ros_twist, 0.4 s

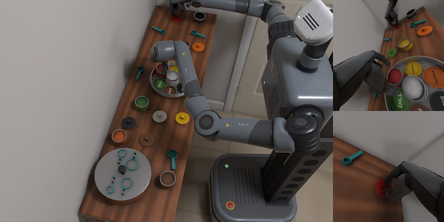R 455 -668 26, 1 -1 -100, 86 -51 1, 5, tips 17 30 123, 25 59 125, 6 44 75, -13 40 67. L 527 -281 67, 1 1 -100, -27 96 1, 47, tips 17 -3 124, 27 -89 125, 6 -44 67, -13 -41 60. Base. Camera 492 737 1209, 1 -56 -83, -100 -1 0

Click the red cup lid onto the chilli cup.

right_twist: {linear: {x: 0.000, y: 0.000, z: 0.000}, angular: {x: 0.00, y: 0.00, z: 0.00}}
right_gripper: {position: 0.000}
right_thumb: {thumb_x: 0.003, thumb_y: 0.028, thumb_z: -0.009}
right_index: {index_x: -0.003, index_y: -0.033, index_z: -0.015}
right_middle: {middle_x: 0.000, middle_y: 0.000, middle_z: -0.006}
right_ring: {ring_x: 0.000, ring_y: -0.001, ring_z: -0.005}
left_twist: {linear: {x: 0.074, y: 0.168, z: 0.039}, angular: {x: 0.00, y: -0.01, z: 0.47}}
left_gripper: {position: 0.050}
left_thumb: {thumb_x: 0.000, thumb_y: 0.000, thumb_z: 0.000}
left_index: {index_x: 0.000, index_y: 0.000, index_z: 0.000}
left_middle: {middle_x: 0.000, middle_y: 0.000, middle_z: 0.013}
left_ring: {ring_x: 0.000, ring_y: 0.003, ring_z: 0.007}
cmd_vel: {linear: {x: 0.000, y: 0.000}, angular: {z: 0.000}}
